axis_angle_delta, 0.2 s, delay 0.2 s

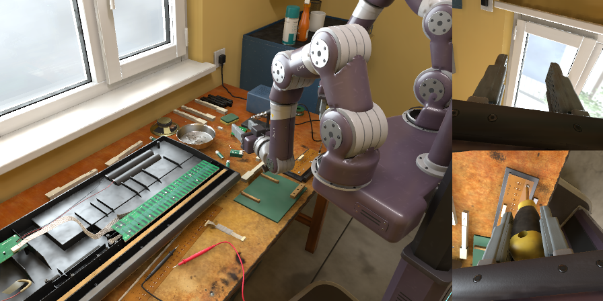R 371 -186 939, 0 0 -100, -75 -67 0, 32. L 491 95 933, 98 -21 -6, 21 98 0, 50. Base. Camera -272 793 1553, 63 -52 -57, -62 -79 4

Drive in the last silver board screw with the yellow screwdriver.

right position: 0.0 0.0 -0.6; rotation: -0.01 0.03 1.00 3.1; gripper: 0.0
left position: 0.0 0.0 0.0
base: 0.0 0.0 0.0
